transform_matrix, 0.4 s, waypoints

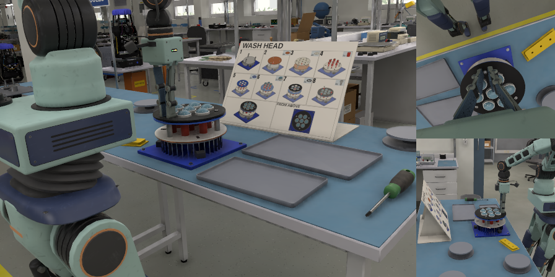R 321 68 135, 0 0 -100, 3 100 0, 15. Base. Camera -334 -738 371, 67 68 -30, 70 -71 -6
matrix: -1.000 0.029 0.001 0.321 0.029 1.000 0.000 0.068 -0.001 0.000 -1.000 0.135; gripper: 0.015
base: 0.000 0.000 0.000

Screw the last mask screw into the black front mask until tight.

matrix: -0.931 -0.365 0.001 0.321 -0.365 0.931 0.001 0.068 -0.001 0.000 -1.000 0.140
